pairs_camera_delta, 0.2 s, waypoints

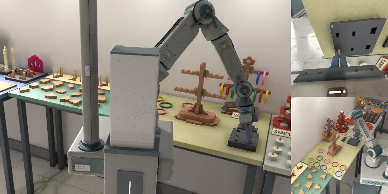R 449 175 1372, 21 95 24, 40 -31 86, 4. Base. Camera 692, 4 -93 -36

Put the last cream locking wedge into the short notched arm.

position x=+0 y=-28 z=-10 grip=-4 | base forward=+0 left=+0 turn_left=+0.0
